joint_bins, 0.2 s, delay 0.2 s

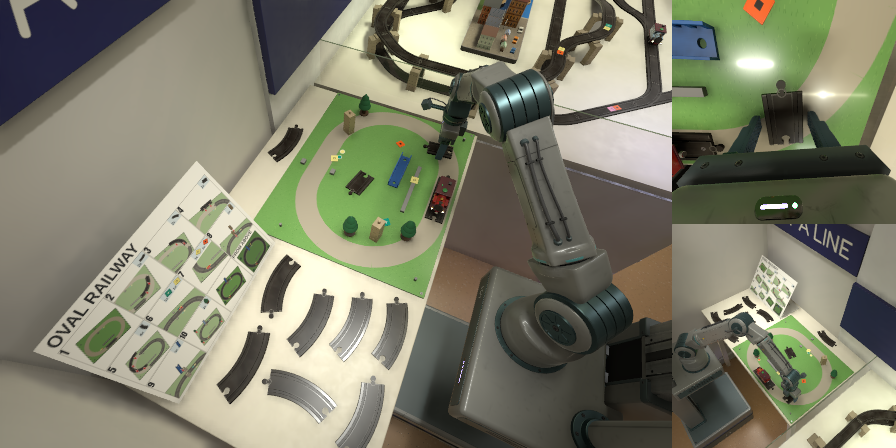R joints 37 53 -31 83 32 52 -85, 392 -497 819, 1 0 -100, 12 -99 0, 65. Torso joints 480. Base. Camera 398 340 1617, 20 -47 -86, -91 -42 2

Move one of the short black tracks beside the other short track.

125 123 126 129 126 132 131 97 128 128 128 128
